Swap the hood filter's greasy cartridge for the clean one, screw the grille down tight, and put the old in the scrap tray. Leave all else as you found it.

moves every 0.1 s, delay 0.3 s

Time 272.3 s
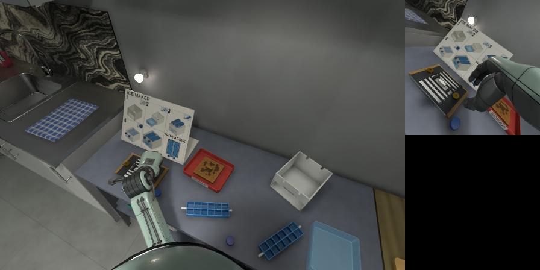C547 R443681367490596524511477597050t519521648i531591650m509591650r487549580e490665255 E482547

hold
hold
hold
hold
hold
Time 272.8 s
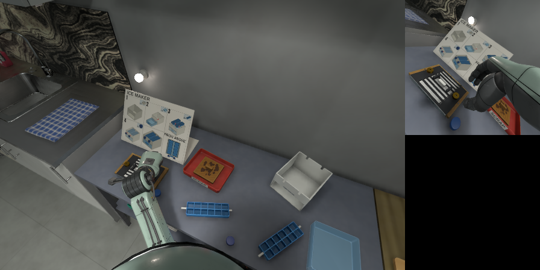C547 R443680367490596524511477597050t519521648i531591650m509591650r487549580e490665255 E482547

done
